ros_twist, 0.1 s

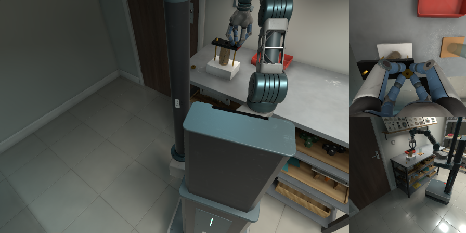R 586 82 1067, 0 0 -100, -89 -45 0, 21, tips 0 -20 156, 19 0 157, 0 20 157, -20 0 157. Base. Camera -452 12 1564, 63 28 -73, 36 -93 -5

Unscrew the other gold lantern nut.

twist: {linear: {x: 0.000, y: 0.000, z: 0.000}, angular: {x: 0.00, y: 0.00, z: 0.00}}
gripper: {position: 0.019}
thumb: {thumb_x: 0.000, thumb_y: -0.154, thumb_z: 0.070}
index: {index_x: 0.250, index_y: -0.010, index_z: 0.144}
middle: {middle_x: 0.010, middle_y: 0.246, middle_z: 0.140}
ring: {ring_x: -0.251, ring_y: -0.010, ring_z: 0.145}
cmd_vel: {linear: {x: 0.000, y: 0.000}, angular: {z: 0.00}}
